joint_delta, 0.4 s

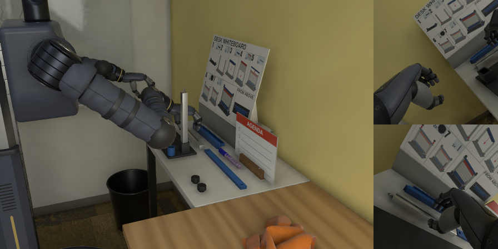R joints 50 12 -79 97 -3 -89 82, 555 30 45, 31 -3 -95, 95 -8 31, 29, tips 15 25 124, 21 69 125, 4 69 125, -12 70 122, -27 72 109. L joints -21 72 -3 134 7 -39 63, 467 301 121, 45 -7 -89, -88 13 -45, 33, tips 15 -23 125, 21 -71 126, 4 -70 125, -13 -71 122, -27 -73 109. Torso joints 688. Camera 19 -1165 571, 37 85 -36, 92 -40 0

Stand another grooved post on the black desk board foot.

R490494521451550539480499t500500500i500500500m500499500r500499499l500500500 L499501500500501501500500t500500500i500501500m500500500r500501500
